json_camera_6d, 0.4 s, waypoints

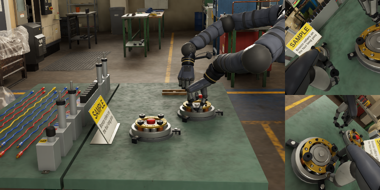R 229 -7 1846, 3 96 27, -20 28 -94, 10, tips 15 28 124, 18 61 126, 7 45 63, -10 42 56, -22 42 51. L 230 50 1635, 2 96 26, 95 6 -31, 9, tips 15 -30 124, 15 -63 125, 7 -45 62, -10 -43 56, -22 -42 51. Base. Camera 1435, -3 -96 -27
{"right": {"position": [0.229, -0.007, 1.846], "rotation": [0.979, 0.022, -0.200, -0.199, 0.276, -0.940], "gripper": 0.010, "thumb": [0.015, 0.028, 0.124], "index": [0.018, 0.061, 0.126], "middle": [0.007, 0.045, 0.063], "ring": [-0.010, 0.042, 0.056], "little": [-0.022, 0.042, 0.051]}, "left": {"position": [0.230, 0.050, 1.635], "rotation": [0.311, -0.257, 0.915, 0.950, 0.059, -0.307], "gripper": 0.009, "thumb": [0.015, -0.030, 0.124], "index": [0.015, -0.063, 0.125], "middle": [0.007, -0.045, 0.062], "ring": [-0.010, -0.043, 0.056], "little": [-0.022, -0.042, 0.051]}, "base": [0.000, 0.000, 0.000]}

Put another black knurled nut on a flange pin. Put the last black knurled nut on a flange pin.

{"right": {"position": [0.219, 0.001, 1.839], "rotation": [0.989, 0.015, -0.149, -0.147, 0.274, -0.951], "gripper": 0.000, "thumb": [0.020, 0.050, 0.117], "index": [0.019, 0.040, 0.117], "middle": [0.007, 0.045, 0.063], "ring": [-0.011, 0.043, 0.055], "little": [-0.021, 0.041, 0.051]}, "left": {"position": [0.275, 0.026, 1.724], "rotation": [0.313, -0.257, 0.914, 0.949, 0.058, -0.309], "gripper": 0.000, "thumb": [0.018, -0.052, 0.116], "index": [0.019, -0.042, 0.117], "middle": [0.007, -0.045, 0.062], "ring": [-0.010, -0.043, 0.056], "little": [-0.022, -0.042, 0.051]}, "base": [0.000, 0.000, 0.000]}
